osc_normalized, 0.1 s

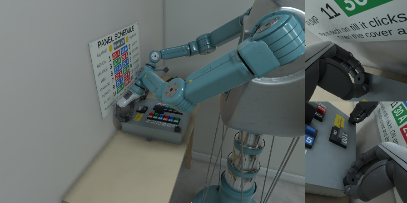R 552 -101 74, 3 -1 -100, 40 91 1, 20, tips 14 28 125, 25 63 126, 7 62 126. L 551 110 74, 4 0 -100, -61 -80 -3, 21, tips 15 -27 125, 24 -62 125, 6 -64 125. Base. Camera 137 806 631, 32 -80 -51, -94 -35 -3

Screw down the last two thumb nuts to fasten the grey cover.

[-0.004, 0.000, -0.001, 0.009, 0.009, -0.250, 0.90, 0.003, 0.044, -0.011, 0.002, -0.019, -0.005, 0.001, -0.018, -0.003, -0.004, 0.002, -0.005, 0.013, 0.011, -0.259, 0.63, 0.001, -0.037, -0.005, -0.005, 0.012, 0.002, 0.000, -0.019, -0.005, 0.000, 0.000, 0.000]
